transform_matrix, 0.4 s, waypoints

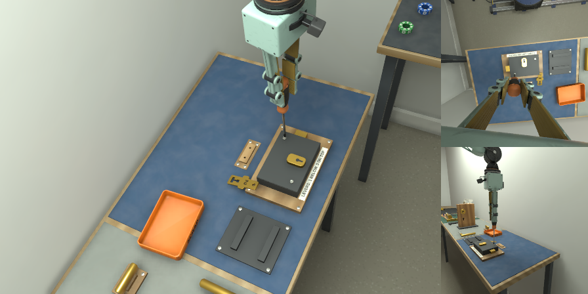R 954 -268 229, -1 0 -100, 24 97 -1, 32. Camera 683 345 990, 35 -46 -82, -88 -45 -13
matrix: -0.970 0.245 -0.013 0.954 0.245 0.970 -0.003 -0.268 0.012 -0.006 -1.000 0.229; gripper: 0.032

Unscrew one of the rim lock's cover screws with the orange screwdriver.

matrix: -0.591 0.807 -0.013 0.954 0.807 0.591 0.005 -0.268 0.011 -0.007 -1.000 0.229; gripper: 0.001
